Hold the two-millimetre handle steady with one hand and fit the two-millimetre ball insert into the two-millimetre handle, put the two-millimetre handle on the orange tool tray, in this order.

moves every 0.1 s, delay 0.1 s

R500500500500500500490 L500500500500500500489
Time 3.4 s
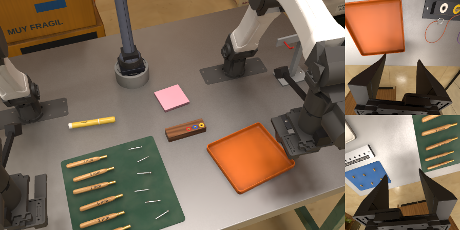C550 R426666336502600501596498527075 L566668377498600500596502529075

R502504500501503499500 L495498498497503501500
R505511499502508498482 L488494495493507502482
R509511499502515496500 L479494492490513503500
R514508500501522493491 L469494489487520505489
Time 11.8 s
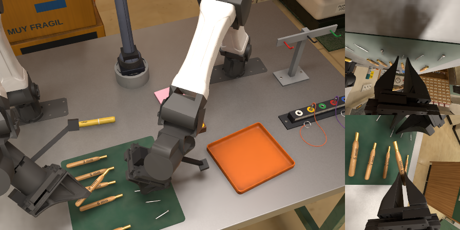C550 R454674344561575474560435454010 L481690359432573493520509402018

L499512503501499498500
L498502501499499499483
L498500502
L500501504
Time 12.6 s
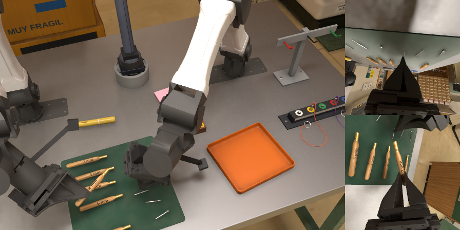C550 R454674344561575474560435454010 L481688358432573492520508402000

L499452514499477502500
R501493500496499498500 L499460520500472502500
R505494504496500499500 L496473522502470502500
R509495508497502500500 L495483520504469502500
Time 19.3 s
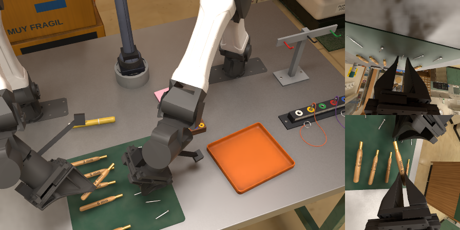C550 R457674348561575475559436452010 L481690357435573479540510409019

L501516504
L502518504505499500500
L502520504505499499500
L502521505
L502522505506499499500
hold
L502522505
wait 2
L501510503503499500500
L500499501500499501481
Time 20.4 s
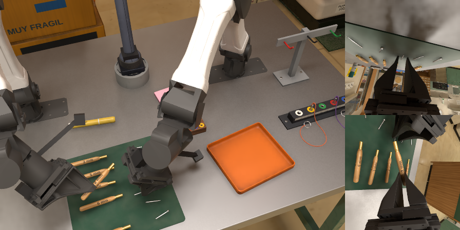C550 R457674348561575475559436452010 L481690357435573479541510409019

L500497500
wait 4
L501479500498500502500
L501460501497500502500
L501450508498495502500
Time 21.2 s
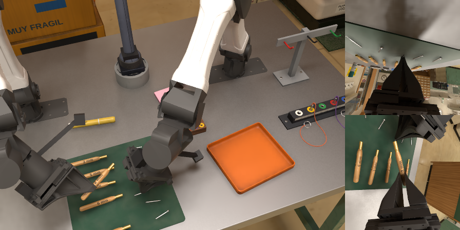C550 R457674348561575475559436452010 L481690357435573479541509409001

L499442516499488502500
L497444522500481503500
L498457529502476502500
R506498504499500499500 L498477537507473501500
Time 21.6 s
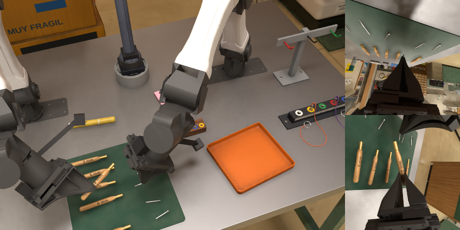C550 R457674348561575475559436452010 L481678359435571474545509411001

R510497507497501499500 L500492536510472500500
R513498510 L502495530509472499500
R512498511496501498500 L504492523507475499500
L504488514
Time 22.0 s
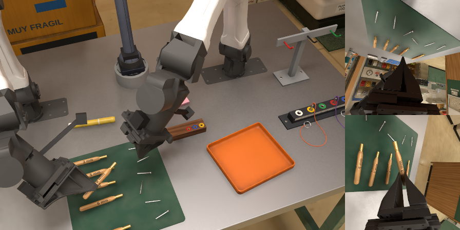C550 R459674350561575476560436452010 L479674371441574468562516423000

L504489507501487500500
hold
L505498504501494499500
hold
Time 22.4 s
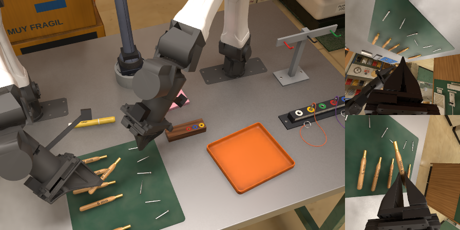C550 R461674352562574475559435453010 L479671373446575462572518432000

hold
R500500500500500500500 L500500500500500500500
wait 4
R494500495501500501500
R487500488502499501500
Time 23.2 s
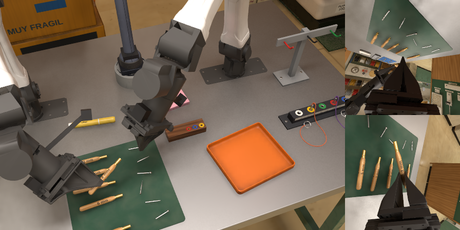C550 R461674351562574475559434453010 L480672373446575462573518434000

R480498479
R474495471 L500501500500500500510
R475493474 L500509499501496498507
R479492482 L500518497502491497505
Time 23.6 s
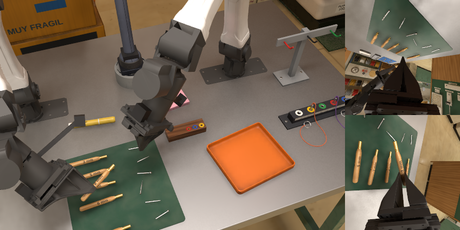C550 R455674344561575473559435451010 L480672373446575462573518434008

R486494491 L499521491501484496500
R491497497 L497523486500478496505
R495499500 L497525483500473495500
L498525482500470495504
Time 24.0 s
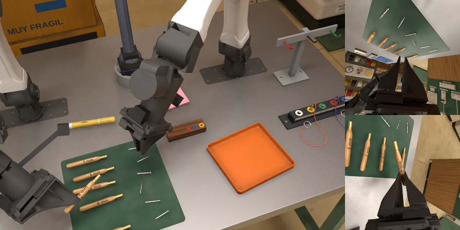C550 R450672340561575473559435452010 L479673372451576457578517440011

L500525481500468495500
R500498501 L500523479500467495504
L499519476499467496500
L498513473497468497500
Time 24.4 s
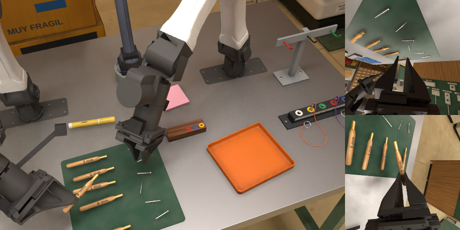C550 R449672340561575475560436452010 L479680369466579449591513460019

L498510476496471497500
L501511481497475497500
L502516487499480497500
L503521491500485497500
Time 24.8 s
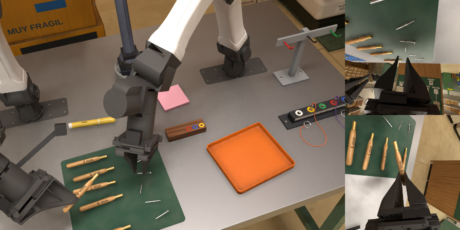C550 R449672340561575475560436452010 L478684363483579441598510486019

L503523493
L501522494500493498500
L500519496
L499518497
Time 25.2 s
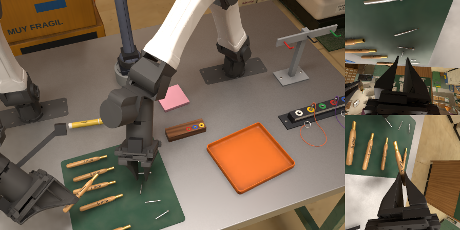C550 R449672340561575475560436452010 L479690362491580441600508495019

L499518498
L500520500500498499500
L502523503
L503523503502498497500
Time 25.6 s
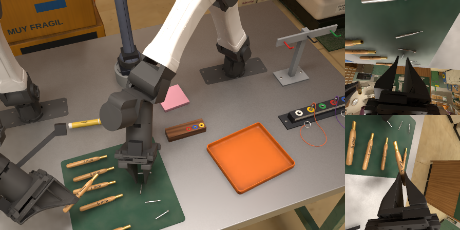C550 R449672340561575475560436452010 L479691361490579440600509496019

hold
L503520503
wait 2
L500497499497498501500
L498480495494497504500
L499489495495497502500
L501501495496496500500
L501505496
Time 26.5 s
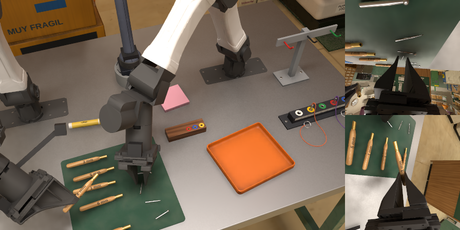C550 R449672340561575475560436452010 L479691361491579439600509496019

L501506497
L501509499499497499500
L502511501
L502513502501498498500
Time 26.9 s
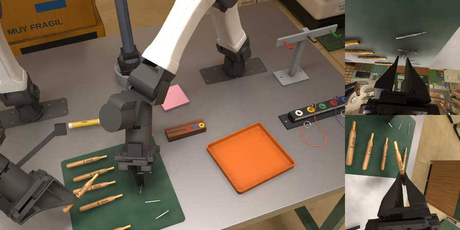C550 R449672340561575475560436452010 L479691360492577437600509498019

L502515502
L502517503502498498500
L503519503
L503520503502499497500
L503521503502499497500
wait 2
L502517502
L502514502501499498481
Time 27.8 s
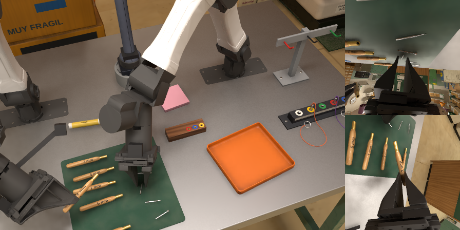C550 R449672340561575475560436452010 L479692360492578437600509498019

L502513502
hold
hold
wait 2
L503500501500499499506
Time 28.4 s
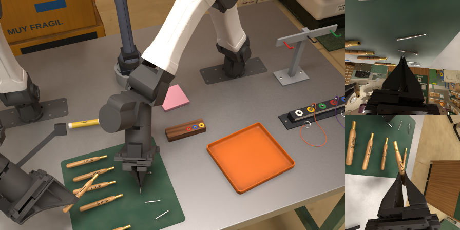C550 R449672340561575475560436452010 L479692360492577437600509498001

L502486500499499500500
L501473498498499501500
L499461498497500502500
L499454502497506503500
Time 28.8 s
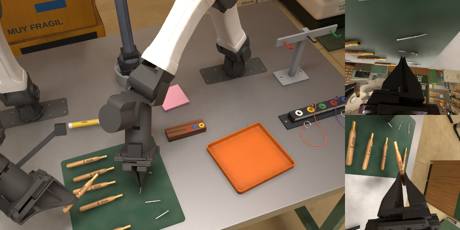C550 R449672340561575475560436452010 L479691360492578437600509498002

L498449504496512504500
L497453508497519505500
L497462512499524505500
L501474517501526503500
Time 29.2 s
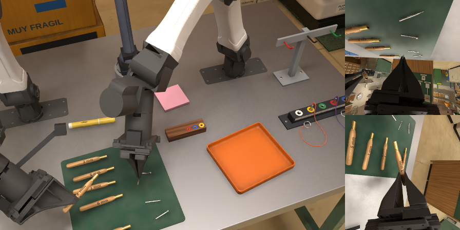C550 R449672340561575475560436452010 L478680360485575436599511490002

L503484521502528502500
L503487524503529502500
L501485523502529502500
L499480522501529503500
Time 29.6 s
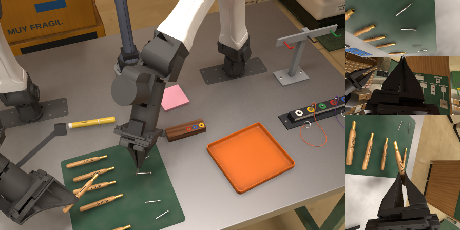C550 R449672340561575475560436452010 L479676364470575442594514469002

L499478522500528504500
L499477521500526504500
L499478518500523503500
L500483516500519502500
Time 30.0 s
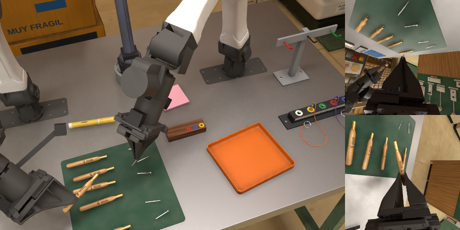C550 R449672340561575475560436452010 L478670367455573449584516449002

L500485514501515502500
L500485511500511502500
L500484507499508502500
hold
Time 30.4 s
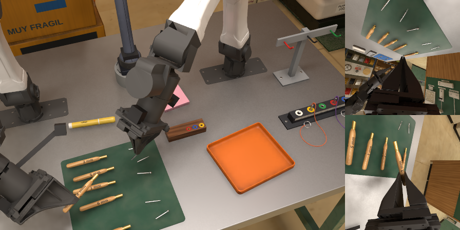C550 R449672340561575475560436452010 L478670370449575457578518440002

L500483502
L500483501
hold
R501498500501499499500 L500484501498502503500
R505498504497502500500 L498494502503501503500
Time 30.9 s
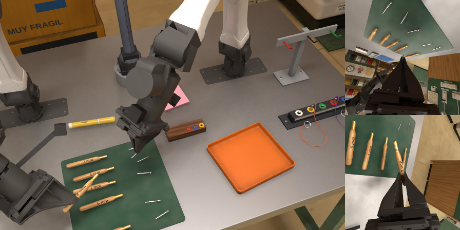C550 R449672340561575475560436452010 L478670371448575458576518438002

R510497509491504501500 L496503503508500504500
R518498519487507501500 L495505503510500505500
R524498526483510500500 L493505503510500505500
R525496520482511499500 L492504502509500505500
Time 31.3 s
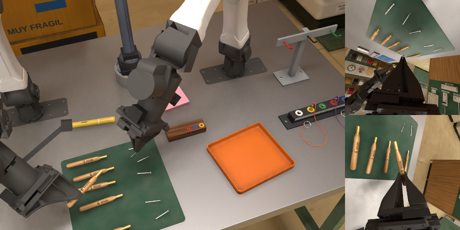C550 R453673348560575471561435455010 L477671371446575462575523438002

R521495509484512498500 L493503503508500504500
R514495497487512498500 L494501502507500504500
R509495491489511498500 L495500501
R506495491
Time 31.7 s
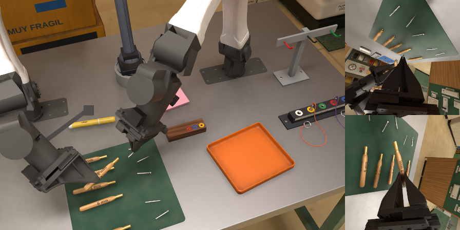C550 R459674353558572462558430458010 L476671372444575465574527439002

R504495493
R503495495494505498500
hold
hold
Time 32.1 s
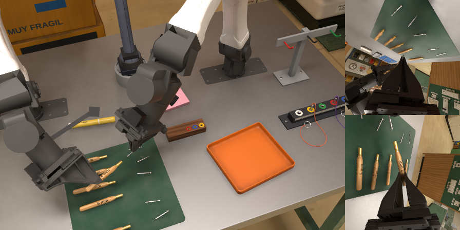C550 R460674352556570456556429458010 L476671373443575466574528439002

hold
R501496497499502498500 L498496493498499501500
R502497498501503498500 L498491488494499501500
R502497498502504497500 L497490485492498502500
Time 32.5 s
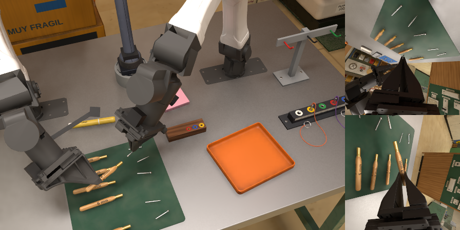C550 R460674352556569455555428458010 L476671373443575466574528439002

R502497498503504497500 L496490484
L497490484492498502500
hold
hold
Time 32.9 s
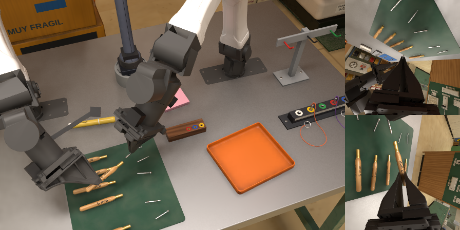C550 R460674352556569455553428455010 L475670371443573463574527438002

hold
hold
R502498501500500499500 L501495494497499500500
R502498502501499499500 L502496495497499499500
R502498503 L502497496
R502498503501498499500
hold
L502497496498499499500
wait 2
L501496497497500499500
R503498503501498498500 L500495497497502500500
hold
R503498504 L500495497
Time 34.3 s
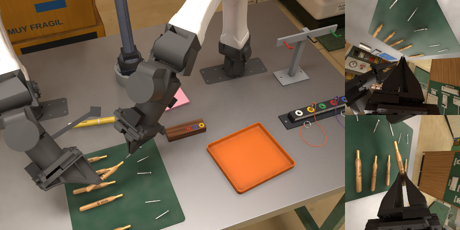C550 R460673352557569455553428455010 L475670370443573462574526438002

L499495497497502500500
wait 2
R503500504501498499500 L499495498498501500500
R504500505500498500500 L499494498498500501500
R506500506501497500500 L498494497
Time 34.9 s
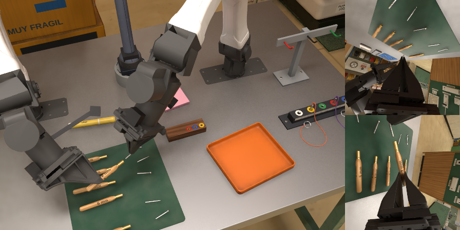C550 R460673352557569456553428455010 L475670370442573462573525437002

R507500508501496500500 L498493496
R507501509501496500500
R507501510501496500500 L498492495497500502500
R507501510501496500500 L497492495
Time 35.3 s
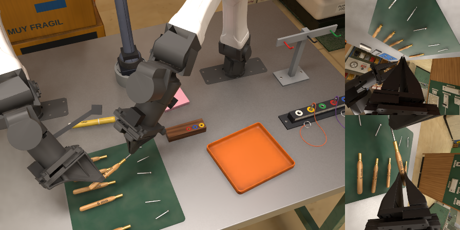C550 R462673353558569457553428456010 L475670370442573462573526437002

R507500511502496499500 L496491494
R508501513502495499500 L495489492495500503500
R508501514503494499500 L494487489494500504500
R507501513 L494486489
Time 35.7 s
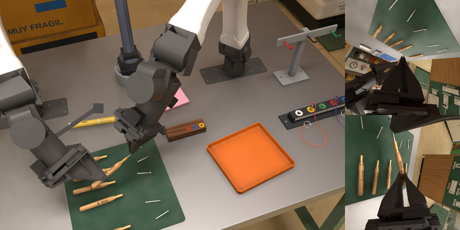C550 R463673354559569458554428457010 L475670371443573463574526437002

hold
R506501513
hold
L493486489
R507500513504496498500 L493485487493499504500
R508500514 L493483485493498505500
R511500519505495498500 L491480482491498506500
R514500525507492497500 L488475477489497508500
R517500535510488495500 L482464469483498511500
R520499546513483493500 L475451459477499514500
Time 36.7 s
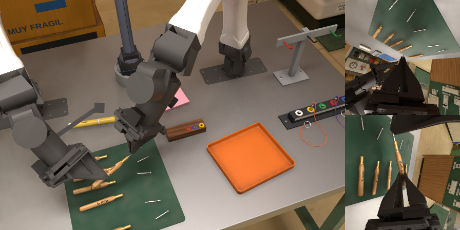C550 R463673355559569458554428457010 L475670370443573462574526438002

R521499554516480492500 L469439450473498519500
R523499563519477491500 L465428443469496522500
R523499564520477490500 L465426440466498521500
R523499564 L466427439464500519500
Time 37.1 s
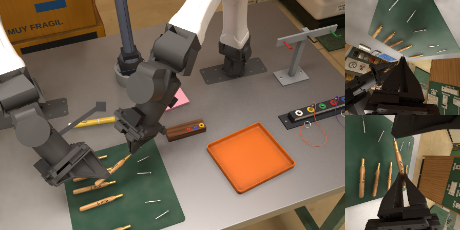C550 R465673356560569460555428458010 L475670370443573462574526438002

R522500563520478491500 L467427441465499520500
R521500561519478492500 L467429443468498521500
R519500554517481493500 L471439450472498518500
R517501544513484494500 L476450457476500514500
R514501535510487496500 L481460466480500511500
R511502525507491497500 L486470474485501508500
R508501515504494498500 L491479483490501505500
R504500505502497500500 L497488492495501502500
R500499496499501501500 L503497502500501499500
R496498487496504502500 L508503510504501497500
R494498486496505502500 L508504512505501496500
L508504512
hold
L508504511
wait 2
R498499495498502501500 L503499505502501498490
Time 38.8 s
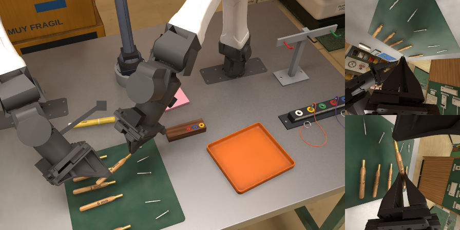C550 R464673355559569459555428457010 L475670371443573462575527439002

R500500500500500500500 L500494500499501500520
R500500501 L499493498498500501500
hold
hold
